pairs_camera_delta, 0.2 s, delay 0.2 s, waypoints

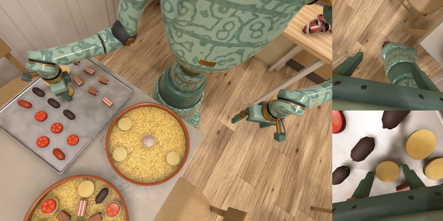R -422 -81 769, -14 35 93, -43 -87 26, 67. L 324 49 714, -16 34 93, -98 -17 -11, 110. Base. Camera 1518, 15 -35 -93

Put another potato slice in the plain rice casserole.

R: position x=-1 y=+0 z=+2 rotation rx=-0.3 ry=-0.4 rz=+0.3 | L: position x=+0 y=+0 z=+0 rotation rx=-0.3 ry=+0.3 rz=-0.2 | base forward=+0 left=+0 turn_left=+0.0
